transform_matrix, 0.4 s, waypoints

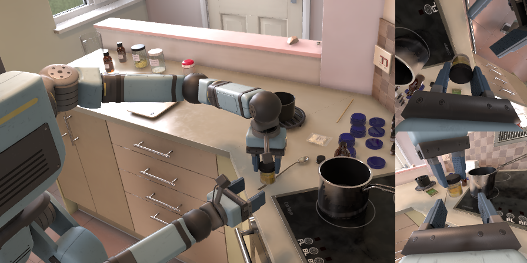R 646 271 137, 42 91 0, 91 -42 0, 66. L 662 351 170, 0 0 -100, -98 -20 0, 43. Camera 994 -487 833, -46 72 -52, 87 47 -11
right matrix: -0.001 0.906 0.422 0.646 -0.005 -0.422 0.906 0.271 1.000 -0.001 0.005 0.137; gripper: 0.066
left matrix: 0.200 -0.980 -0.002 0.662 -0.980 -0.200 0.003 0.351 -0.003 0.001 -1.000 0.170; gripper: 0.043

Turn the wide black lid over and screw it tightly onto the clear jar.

right matrix: -0.001 0.906 0.423 0.666 -0.003 -0.423 0.906 0.315 1.000 0.000 0.003 0.136
left matrix: 0.344 -0.939 0.004 0.674 -0.939 -0.344 -0.005 0.334 0.006 -0.002 -1.000 0.177; gripper: 0.035
